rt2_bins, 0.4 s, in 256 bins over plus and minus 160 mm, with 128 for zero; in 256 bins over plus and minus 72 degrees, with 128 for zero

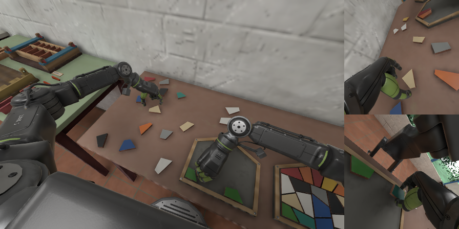R 277 -38 55, -4 27 -96, -97 23 11, 17, tips 15 24 124, 15 67 125, 7 45 64, -10 42 56, -22 42 51. L 538 274 60, 0 0 -100, -42 91 0, 46, tips 16 -5 125, 15 -89 125, 6 -43 74, -10 -40 66, -21 -39 60. Base. Camera 95 24 605, 58 19 -79, 31 -95 0

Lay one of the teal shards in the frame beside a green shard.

0 119 120 124 128 129 134 250 128 128 128 128 128 128 128 128 128 128 128 128 128 128 128 129 126 116 128 128 128 133 128 128 128 128 128 128 128 128 128 128 128 128 128 128 128 128 128 128
